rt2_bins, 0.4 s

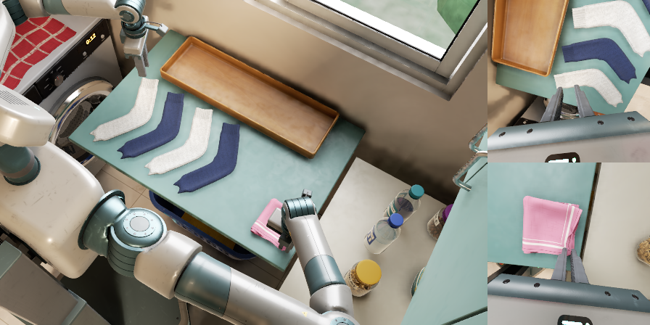R 367 -476 878, 0 0 -100, -2 -100 0, 10. L 591 184 991, 0 0 -100, -90 -44 0, 29. Base. Camera -97 -544 2205, 42 21 -88, 53 -85 5

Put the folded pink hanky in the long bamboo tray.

0 143 156 151 124 131 128 187 128 128 128 128 128 128 197 128 128 128
